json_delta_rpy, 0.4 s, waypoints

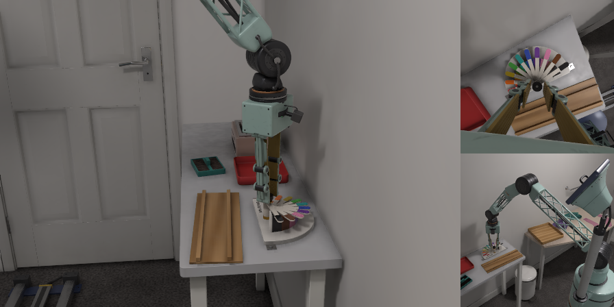R 900 225 91, 0 0 -100, -57 -82 0, 37. Base. Camera 723 -995 649, 6 93 -35, 100 -8 -2

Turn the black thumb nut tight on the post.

{"arm": {"position": {"x": 0.0, "y": 0.3, "z": 0.5}, "rotation": {"roll": -0.5, "pitch": 0.1, "yaw": 38.5}}, "base": {"forward": 0.0, "left": -0.3, "turn_left": 0.0}}
